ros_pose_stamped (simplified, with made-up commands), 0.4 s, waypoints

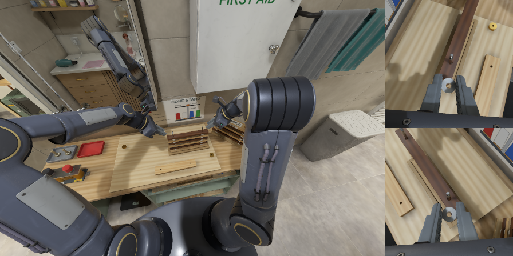R 483 -198 226, 28 50 -82, 87 -50 0, 19. L 486 51 223, 15 -56 -82, -96 -27 0, 18. Base. Camera 49 -16 743, 63 -13 -76, -20 -98 0
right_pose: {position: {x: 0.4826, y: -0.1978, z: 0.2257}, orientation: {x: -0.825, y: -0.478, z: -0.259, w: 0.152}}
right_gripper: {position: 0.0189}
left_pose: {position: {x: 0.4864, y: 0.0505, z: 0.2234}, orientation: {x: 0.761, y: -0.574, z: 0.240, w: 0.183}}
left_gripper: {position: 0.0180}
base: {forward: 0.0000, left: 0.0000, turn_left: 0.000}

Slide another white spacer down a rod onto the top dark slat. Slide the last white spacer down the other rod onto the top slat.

right_pose: {position: {x: 0.4848, y: -0.1942, z: 0.2245}, orientation: {x: -0.826, y: -0.478, z: -0.259, w: 0.151}}
right_gripper: {position: 0.0113}
left_pose: {position: {x: 0.4905, y: 0.0281, z: 0.2227}, orientation: {x: 0.761, y: -0.575, z: 0.241, w: 0.183}}
left_gripper: {position: 0.0101}
